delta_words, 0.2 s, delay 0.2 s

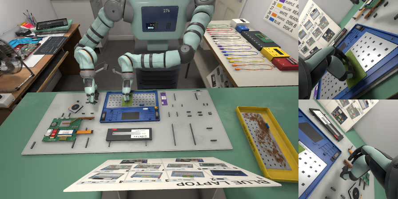R -266 501 462, 0 100 0, 4 0 -100, 13, tips 14 22 90, 14 57 91, 5 37 62. L -129 569 528, -1 100 -4, -4 4 100, 6, tips 14 -25 90, 15 -52 91, 5 -36 62. Base. Camera 581, -1 73 68, 100 1 0

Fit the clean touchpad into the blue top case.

R right 0 open 1t500500500i500500500m500500499 L down 1 tipaway 0 close 4t500498499i500504498m500500495 B500500500
